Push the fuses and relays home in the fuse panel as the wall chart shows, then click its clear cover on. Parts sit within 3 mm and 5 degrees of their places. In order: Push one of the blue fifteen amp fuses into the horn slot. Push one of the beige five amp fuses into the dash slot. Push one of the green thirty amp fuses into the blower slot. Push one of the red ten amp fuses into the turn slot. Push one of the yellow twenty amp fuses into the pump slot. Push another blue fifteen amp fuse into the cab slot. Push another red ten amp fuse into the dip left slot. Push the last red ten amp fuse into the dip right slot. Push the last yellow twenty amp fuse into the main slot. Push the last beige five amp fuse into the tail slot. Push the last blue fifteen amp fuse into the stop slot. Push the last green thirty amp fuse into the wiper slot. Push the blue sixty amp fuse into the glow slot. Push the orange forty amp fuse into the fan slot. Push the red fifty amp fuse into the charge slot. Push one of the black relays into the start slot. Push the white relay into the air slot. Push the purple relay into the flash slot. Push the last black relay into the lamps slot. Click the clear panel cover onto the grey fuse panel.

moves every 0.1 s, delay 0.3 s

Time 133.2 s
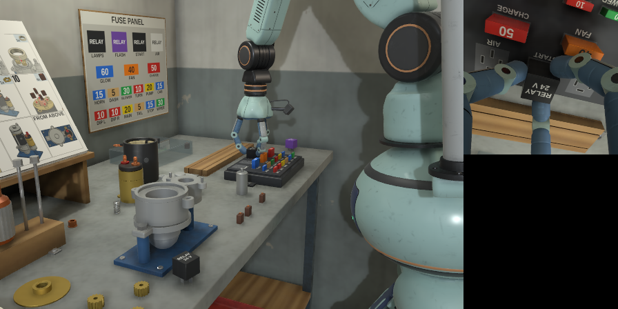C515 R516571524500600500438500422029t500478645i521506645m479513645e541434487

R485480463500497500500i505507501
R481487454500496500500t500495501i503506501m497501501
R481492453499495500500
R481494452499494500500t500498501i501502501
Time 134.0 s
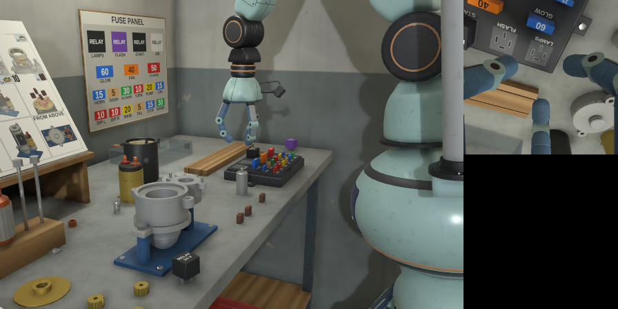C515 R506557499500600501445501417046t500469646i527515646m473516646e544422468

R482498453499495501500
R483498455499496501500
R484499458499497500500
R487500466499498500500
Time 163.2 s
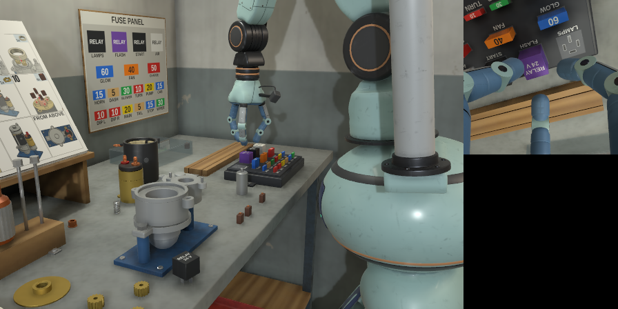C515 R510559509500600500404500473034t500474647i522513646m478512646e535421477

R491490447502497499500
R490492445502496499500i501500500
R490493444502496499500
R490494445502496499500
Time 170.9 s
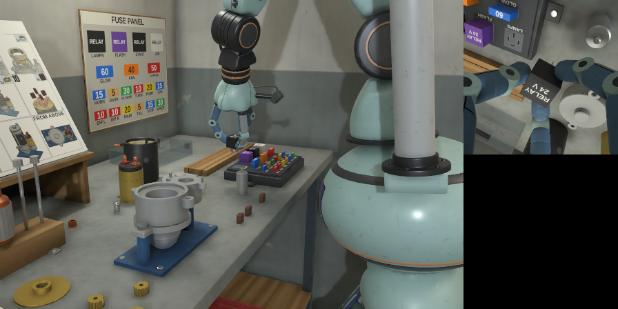C515 R504555488502594534435527429028t500481646i519512646m479512646e535416458

R500516506
R499509501m510497496
R499503500
Rt500501499i495499498m507498498
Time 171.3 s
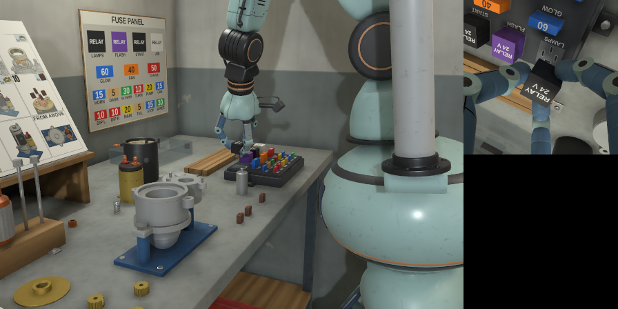C515 R506562501501594534436527428028t500481646i520512646m479512646e528421467

hold
R500500501500499500500
R501500503498496499500m508497497
R501501504496493498500
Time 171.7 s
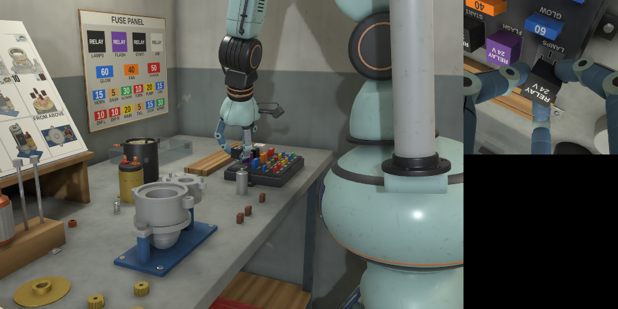C515 R506565501501594535436528428028t500481646i520511646m480512646e526423468

R501501505494491498500t500501500
R501502505494491498500
R500503503497495498500
R500505501
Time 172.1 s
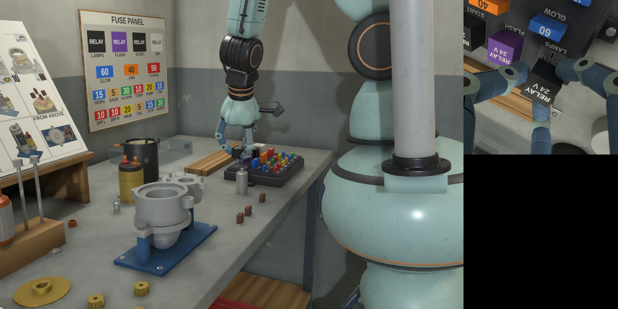C515 R506565502501595532441526424028t500481646i520512646m480512646e526423469

R500505500
R500505500i493499498m507498498
R500504500
R500504500
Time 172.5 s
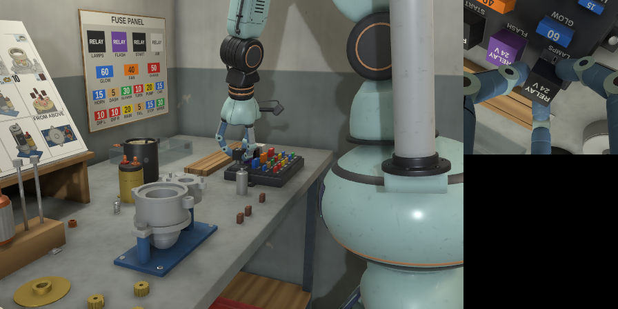C515 R507566504501596527448523418028t500481646i520512646m480512646e526423472

R500504500
R500504500
Rt500502499i493498497m508498497
Ri492497497m509498497
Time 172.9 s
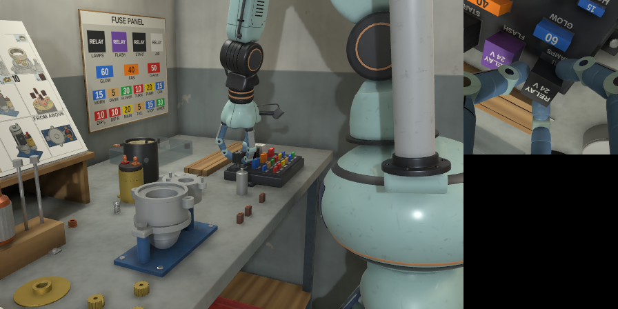C515 R507569504501596527448523418028t500481646i520512646m480512646e525425473

Rt500503499i491497497
hold
Rt500502499i493498498m507499498
Rt500501500i498499500m502499500
R500500500t500499500i501501500m499500500
R500499500t500496500i503502500m497502500
Rt500496500
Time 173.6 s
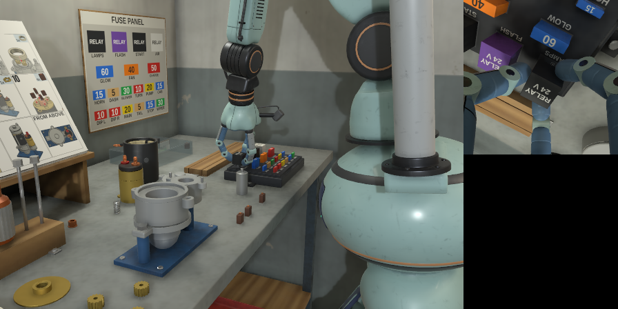C515 R506570503501596527448523418027t500482646i520512646m480512645e524425473

R500499501
R500496501t500496500i499500500m500500501
R500487500t500496500i500499500
R500480500499500500500
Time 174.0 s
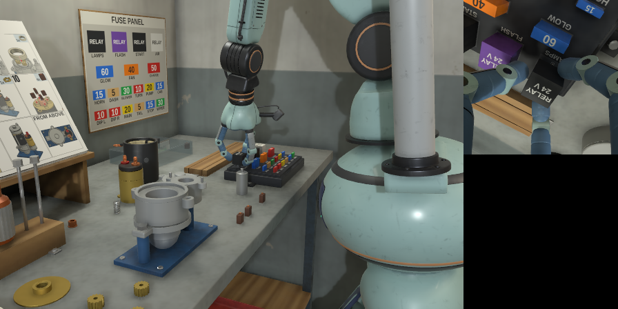C515 R507569503501596527448523418033t500478646i523513646m478513646e524425473

R501485500495500500500
R500494502492500500500i500501500m499500500
R498499503490500500500
R499499503487500500500
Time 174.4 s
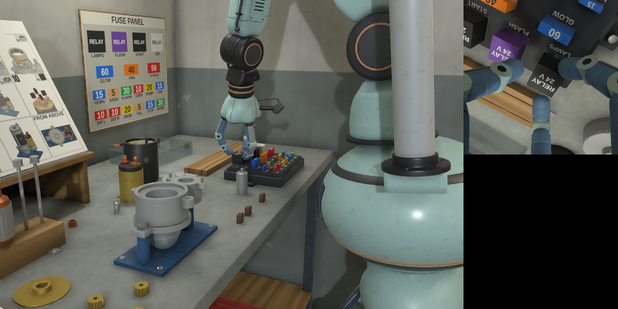C515 R507564503501596526448523418036t500474646i523513646m478514647e529422470

R499499502485499500500
R498499501488499501500
hold
hold
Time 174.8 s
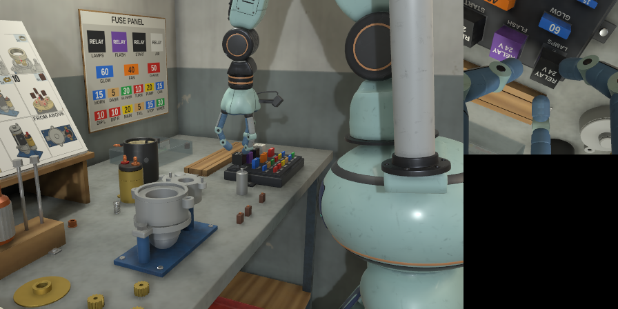C515 R507562504501599511447510416037t500474646i523514646m477513647e532421473

R500500499m501499500
Rt500511500i491494500m510494500
hold
Rt500505500i496497500m504498499
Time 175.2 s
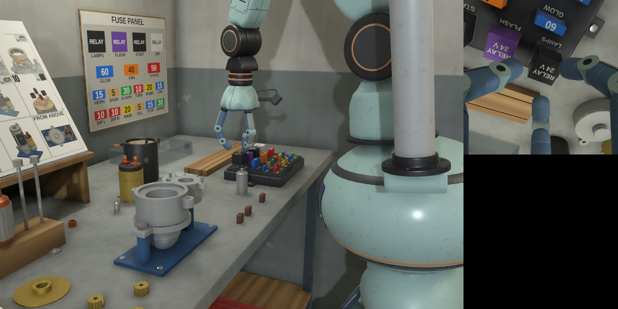C515 R506562504500600500448500415037t500474646i523514646m477514647e532422475

Rt500510496i487492494m514492493
Rt500502500i497498500m502499500
Rt500512495i485492492m515491492
Rt500521487i474485480m526485480
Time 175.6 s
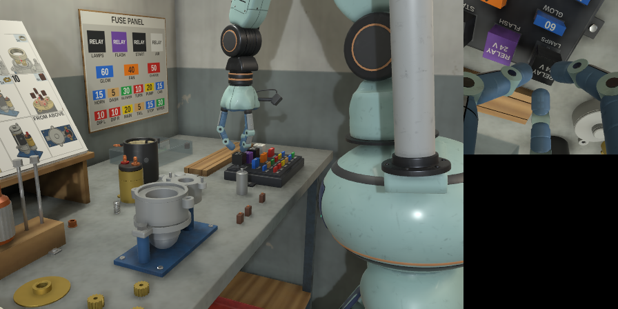C515 R506562503500600501448500415019t500483646i516509646m485509647e532422475

Rt500504498i494497497m506497497
R500502500t500493504i507505505m492505505
R500505500t500492504i508505505
R500507500
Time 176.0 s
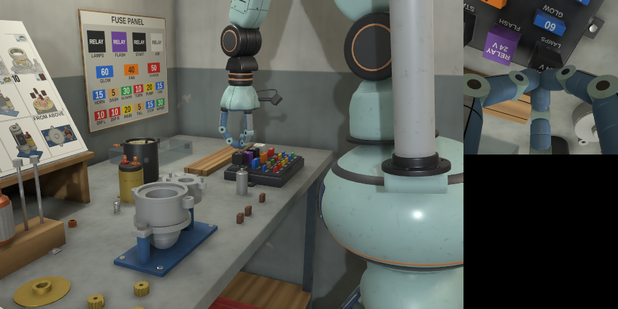C515 R506562503500600501448500415000t500492642i506503641m495502642e532422475

R500507500t500498501i503502501
R500507500
R500508500i501501501
R500510500m499501501
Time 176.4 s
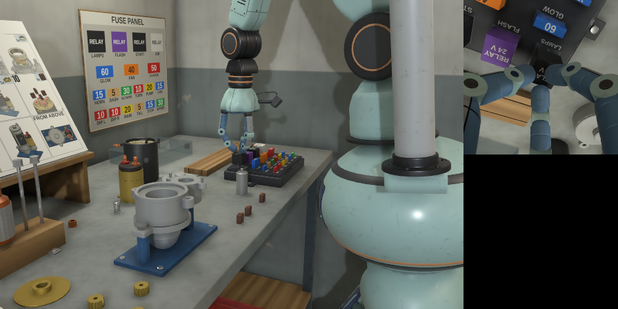C515 R506564503500600501448500415011t500486646i512506646m488506646e531423476

R500511500
R501513500
R501512500i503503503m498502502
R501513500i504504504m496503503
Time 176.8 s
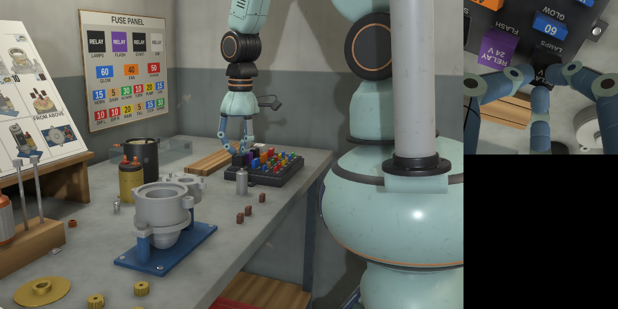C515 R506566503500600501448500415013t500485647i512506645m487507646e529424478

Ri506505505m495504505
Rt500504498i502502502m499501502
Rt500506498i500500501m501500501
Rm500500501
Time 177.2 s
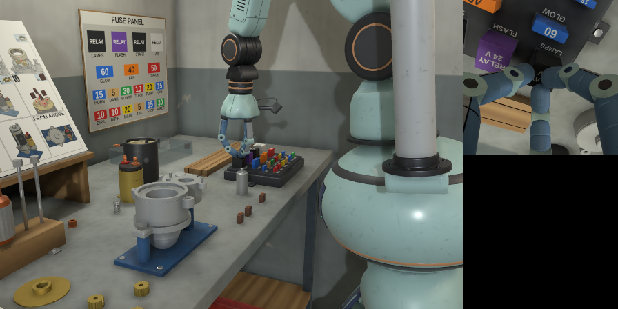C515 R506567503499600501448500415007t500485647i508504643m491505643e528425479

R500504499t500503499i502502502m497501502
R500495499t500496500i508505504m492504504
R500486499t500490500i513508504m487507504
R500480499t500488501i513507503m487507503
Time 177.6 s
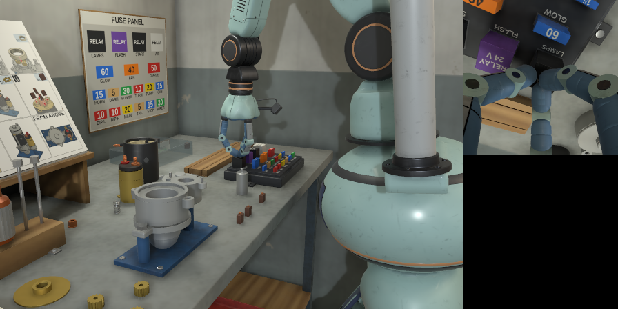C515 R506568504499600501448500415003t500487646i506503642m494504642e528425479

R500484500
R500493500499500500500
hold
hold
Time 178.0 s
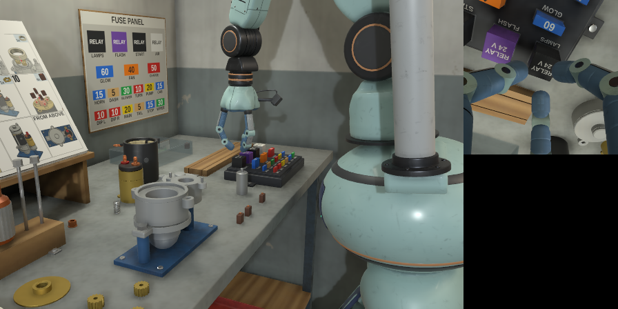C515 R506561503500600501448500415029t500477646i519511646m481511646e532422475

R498499502
R489496508500502500500
R478493515500505500500t500498500i502501500m499501500
R471495521500510500500
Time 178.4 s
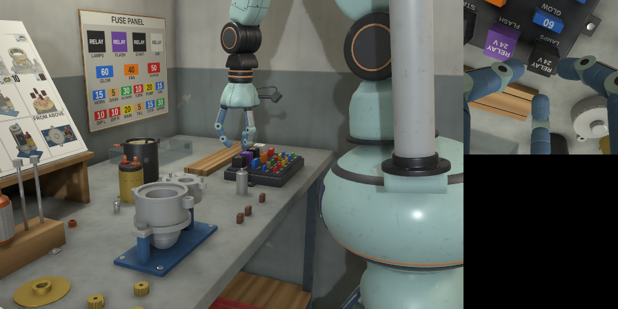C515 R506561503500600500448500415034t500475646i522512646m478512647e533421474

R468499523500515500500m499501500
R470501521500517500500
R472501519500518500500
R476501517500518501500
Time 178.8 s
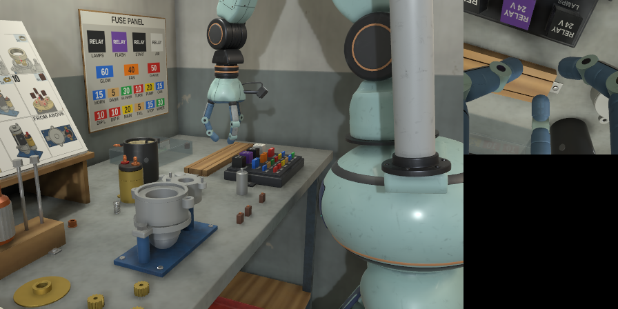C515 R496558511500600500439500421037t500473646i523513647m477513647e531423476

R478501516500518501500
R480501514500517500500
R482501513500517500500
R482501513501517501500
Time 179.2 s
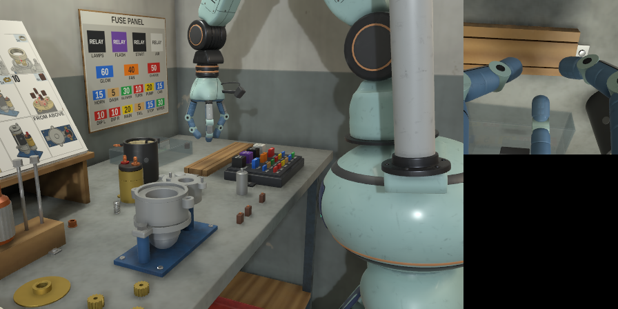C515 R485559518500600500422500438038t500473646i524513647m477513647e524428481

R483501512501517501500
R483501512500518500500
R482501512500518500500
R482501512500517501500
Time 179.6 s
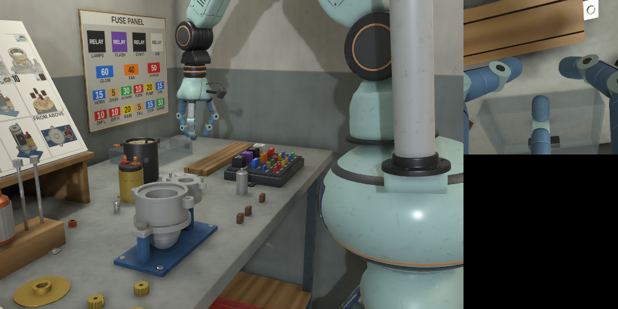C515 R476559525500600500407500464038t500473646i524513647m477513647e520433484

R483500512500517501500
R482501513500517500500
R481501514500517500500
R479501515500518500500
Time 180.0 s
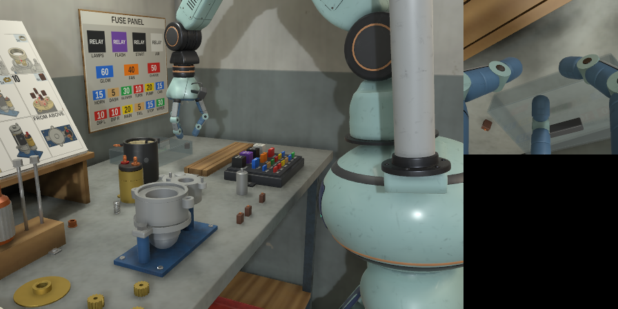C515 R468559531500600500400500491038t500473646i524513647m477513647e516438487

R478501515500518501500
R476501517500517501500
R473501519500517500500
R472501519500516500500
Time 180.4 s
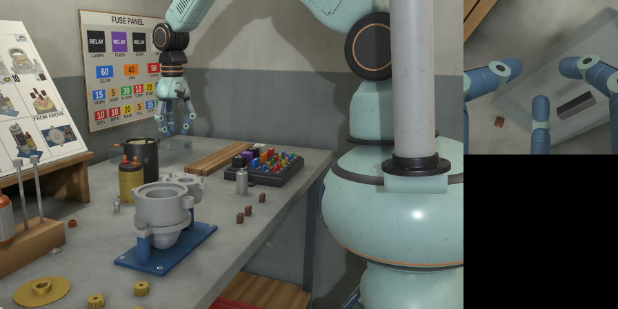C515 R459560537500600500402501518038t500473646i524513647m477513647e512444491

R472502520500515501500
R479504516500510501500
R486506510501506501500
R493504505
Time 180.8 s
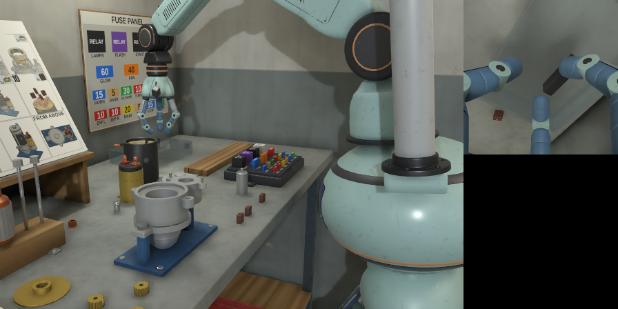C515 R448560546501600499409501542038t500473646i524513647m477513647e506455495

hold
R500500500500500500500
hold
hold
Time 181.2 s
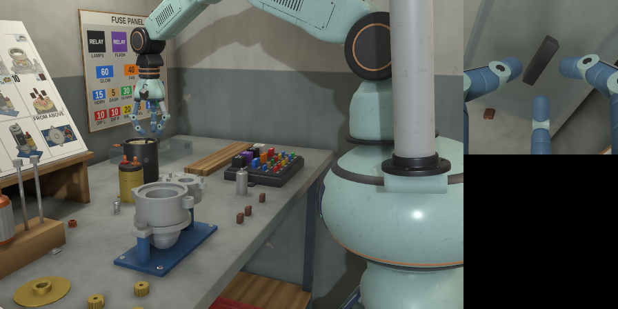C515 R442562550500600500413500550038t500473646i524513647m477513647e503464498

R499508499t500501500i499500500m501500500
R498515499t500504499i495497498m505497498
R498517500t500503500i497499500m502499500
R499513500t500504499i494497498m506496498
R500508500t500499501i501501501m499500501
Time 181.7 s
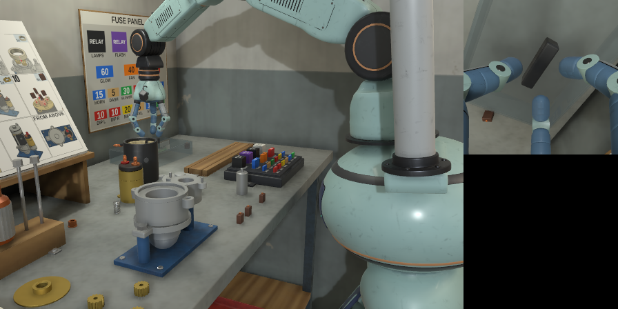C515 R442564549500600500413500550037t500474646i523513646m477513647e502465498

Rt500504499i495497498m505497498
R500500500t500499501i502501501m498501501
Rt500504500i498499501m503499501
Ri499499501m502499501
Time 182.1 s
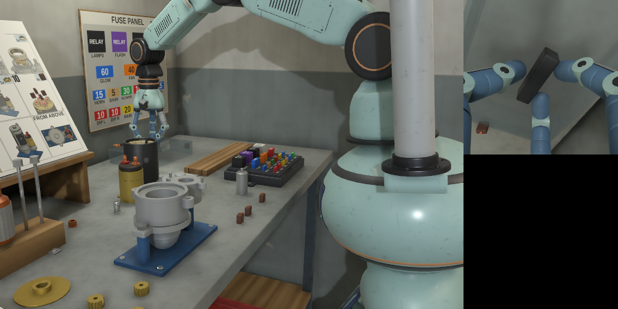C515 R442569549500600500413500550029t500476646i519511646m481511646e501468499

Rt500505500i497498500m503498500
Rt500504500i496498500m504497500
Rt500504500i496498500m504497500
Rt500499500i501500500m504497500
Rm505497500
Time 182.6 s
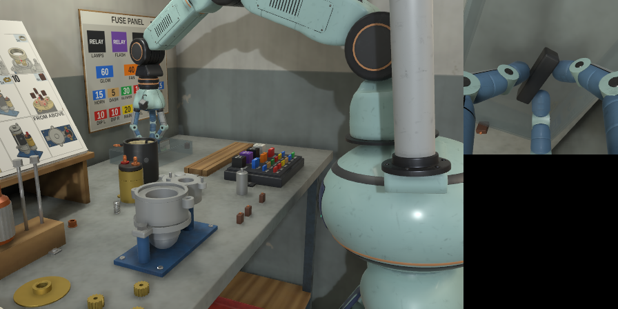C515 R442569549500600500413500550024t500480646i518510646m483510647e501468499

Rm506496499
Rt500506498i495497498m505497497
Rt500511496i488494495m509494494
Rt500516493i483491491m514491490
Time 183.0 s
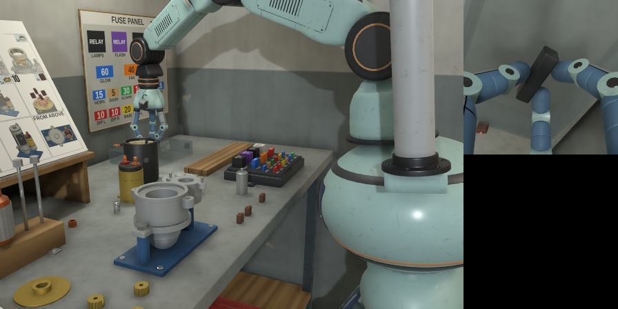C515 R442569549500600500413500550021t500481647i517510647m486509648e501468499

Ri487491493m513489491
Ri491491494
Ri494491496
Rm510488493
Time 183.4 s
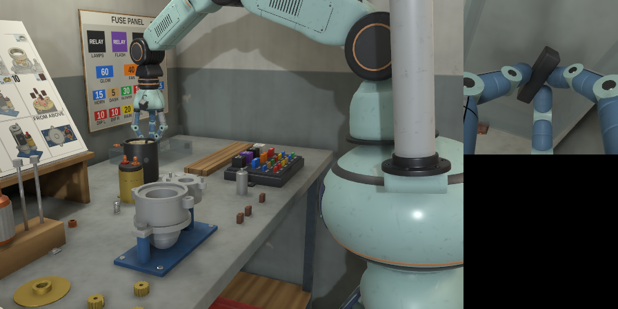C515 R442569549500600500413500550012t500483646i509508644m491508645e501468499

Ri494490495m509488493
hold
R500498500
R500488500i494489495m508487493
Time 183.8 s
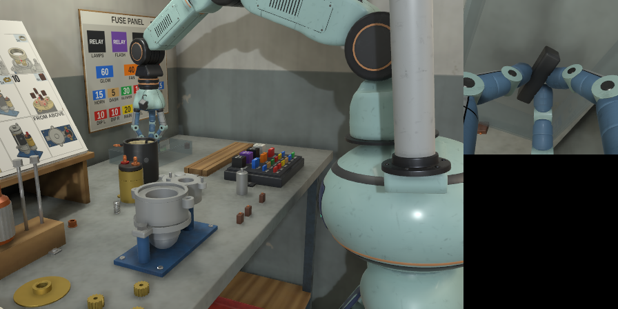C515 R442569549500600500413500550011t500483646i510508644m491508645e501468499

R501477500
R506466498
R512460495
R526467489500499500500i495490496m507487494
R539480484
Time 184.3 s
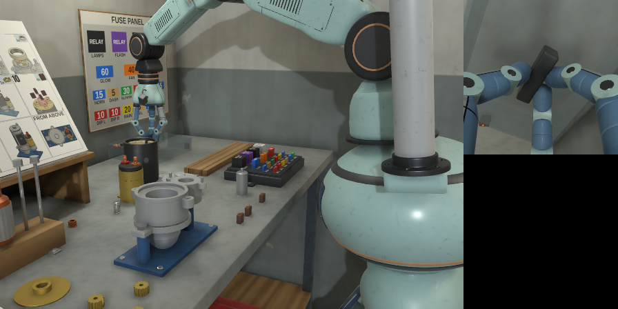C515 R442564549500600500413500550011t500482647i510507644m491507645e502465498

R545490482500499500500
R548496481500498499500i496491495m506487493
R549499481
R547500481499498499500
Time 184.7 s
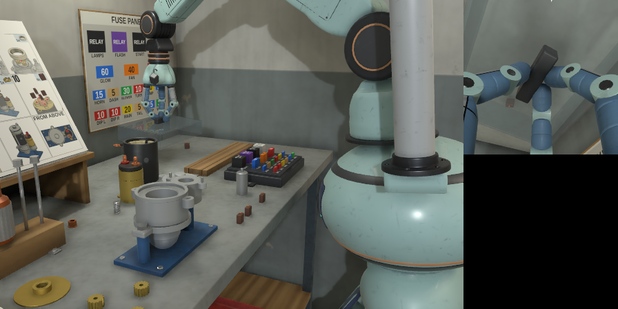C515 R450552546499600500413499549011t500482647i510506644m491506645e510448493

R547500481t500516492i497490496m505487494
R548499481500498499500
R547499481500498499500
R547500481
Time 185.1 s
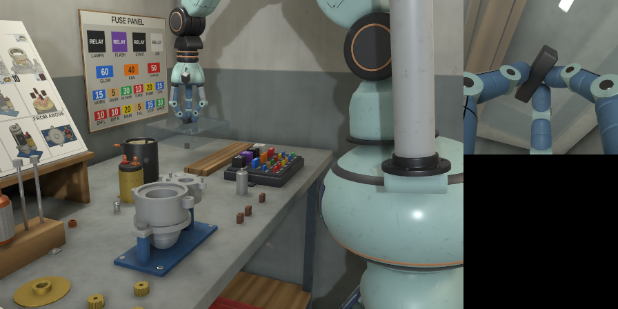C515 R473550536499600500411499546011t500481647i510506644m491506645e521434487

R547500482499499499500i498490497m505488495
R547499481499498499500
R547499481
R545500482500499500500
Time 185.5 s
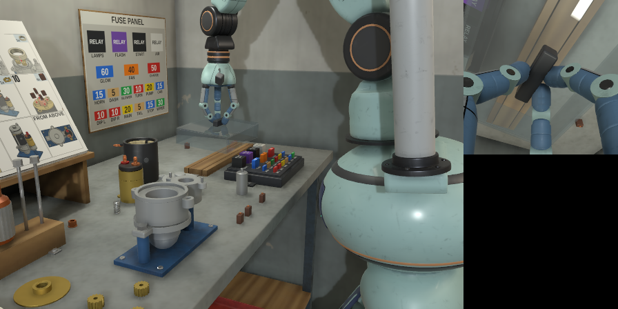C515 R494550527499600501410499544011t500481647i510506644m491506645e532424481

R539507485
R529513489500499499500
R516516494
R504516498500500499500
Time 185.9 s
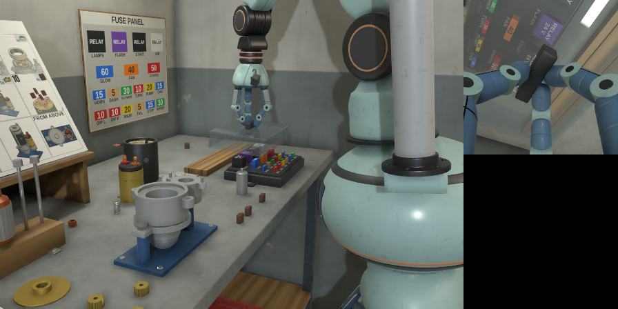C515 R515550518499600500409499542012t500481647i510506644m491506646e542417475

R500510500
hold
hold
hold
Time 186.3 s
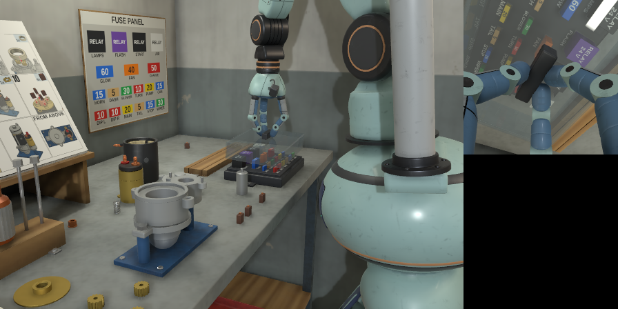C515 R523557515500600500409500542012t500481647i510506644m491506646e542418477

R498503500498502498500
R498506500496503496500t500517491
R499507500
R500506500499500499500
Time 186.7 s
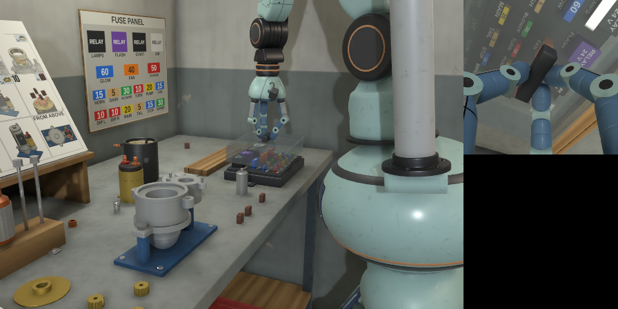C515 R523558515500600500409500542012t500481647i510506644m491506646e541419478

R500505499
R500504500
R500504500
R500505500
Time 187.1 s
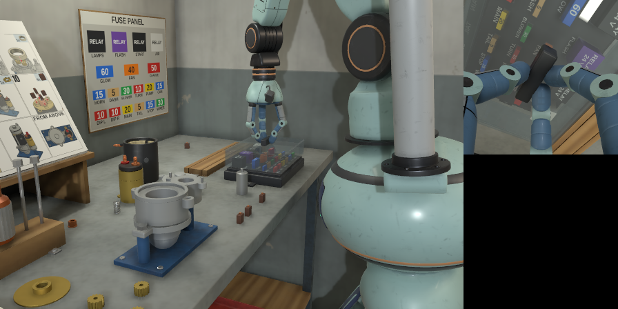C515 R523561515504600496410505544012t500481647i510506644m491506646e539421481

R500506500
R500507500
R500509500
R500512500t500515494i489494494m512492492
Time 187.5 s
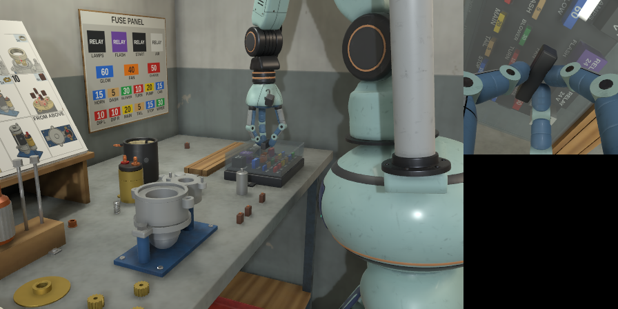C515 R523563515504600496410505544012t500481647i510506644m491506646e538422483

R500514500
R500516500
hold
hold
